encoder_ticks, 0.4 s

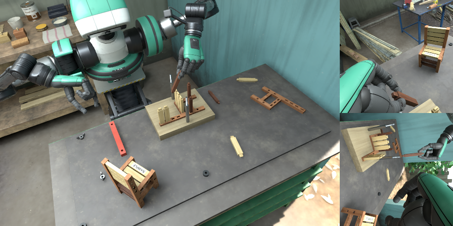R joints 118 66 -70 108 122 -69 -67, 502 -159 304, 61 15 -78, -22 97 1, 15, tips 15 26 125, 15 68 125, 7 43 74, -9 40 66, -21 39 60. L joints -25 116 68 105 117 -66 40, 507 176 312, -7 -41 -91, -98 18 -1, 2, tips 15 -34 124, 16 -57 125, 7 -45 63, -10 -43 56, -22 -42 51. Torso joints 166. Base. Camera 1126 -80 843, -64 21 -74, 40 91 -9
3393,2801,1253,3277,3431,1259,1286,15,15,26,125,15,68,125,7,43,74,-9,40,66,-21,39,60,1768,3366,2827,3244,3376,1301,2498,2,15,-34,124,16,-57,125,7,-45,63,-10,-43,56,-22,-42,51,166,0,0,2048

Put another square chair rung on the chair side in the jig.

3468,2809,1226,3302,3283,1202,1618,15,15,26,125,15,68,125,7,43,73,-9,40,66,-21,39,60,1859,3310,2776,3361,3145,1124,2559,0,16,-47,120,18,-46,121,7,-45,63,-10,-42,56,-22,-42,50,166,0,0,2048
